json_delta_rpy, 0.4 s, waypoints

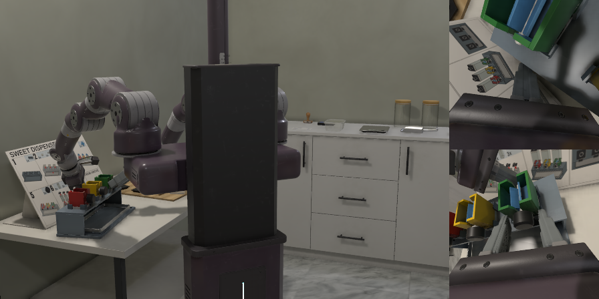R 605 162 117, 29 76 -58, 82 -51 -26, 48. L 659 267 77, 39 -36 -84, -85 19 -48, 0. Base. Camera -1245 463 592, 91 -36 -19, -37 -93 -1

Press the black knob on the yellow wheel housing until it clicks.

{"right": {"position": {"x": -17.3, "y": -20.2, "z": 0.9}, "rotation": {"roll": 0.3, "pitch": 1.1, "yaw": -0.1}}, "left": {"position": {"x": -11.1, "y": 17.8, "z": -0.2}}, "base": {"forward": 0.1, "left": 0.1, "turn_left": 0.0}}
